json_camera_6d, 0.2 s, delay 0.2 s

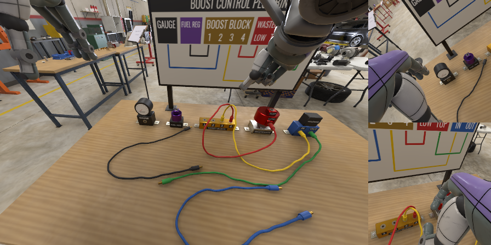R 165 -94 322, -27 54 80, 73 -42 53, 14, tips 17 27 106, 17 68 108, 7 43 74, -10 40 66. L -202 -106 209, 0 78 63, -10 63 -77, 96, tips 15 12 123, 21 -106 124, 4 -106 125, -13 -107 122. Base. Camera 1229, 0 -78 -63
{"right": {"position": [0.165, -0.094, 0.322], "rotation": [-0.626, -0.729, 0.278, 0.731, -0.424, 0.534], "gripper": 0.014, "thumb": [0.017, 0.027, 0.106], "index": [0.017, 0.068, 0.108], "middle": [0.007, 0.043, 0.074], "ring": [-0.010, 0.040, 0.066]}, "left": {"position": [-0.202, -0.106, 0.209], "rotation": [0.995, 0.063, -0.077, -0.100, 0.626, -0.774], "gripper": 0.096, "thumb": [0.015, 0.012, 0.123], "index": [0.021, -0.106, 0.124], "middle": [0.004, -0.106, 0.125], "ring": [-0.013, -0.107, 0.122]}, "base": [0.000, 0.000, 0.000]}

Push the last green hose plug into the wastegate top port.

{"right": {"position": [0.077, -0.027, 0.317], "rotation": [-0.858, -0.513, -0.004, 0.345, -0.583, 0.735], "gripper": 0.014, "thumb": [0.016, 0.026, 0.106], "index": [0.017, 0.068, 0.108], "middle": [0.007, 0.043, 0.074], "ring": [-0.010, 0.040, 0.066]}, "left": {"position": [-0.202, -0.106, 0.210], "rotation": [0.995, 0.062, -0.077, -0.099, 0.625, -0.774], "gripper": 0.096, "thumb": [0.015, 0.012, 0.123], "index": [0.021, -0.106, 0.124], "middle": [0.004, -0.106, 0.125], "ring": [-0.013, -0.107, 0.122]}, "base": [0.000, 0.000, 0.000]}
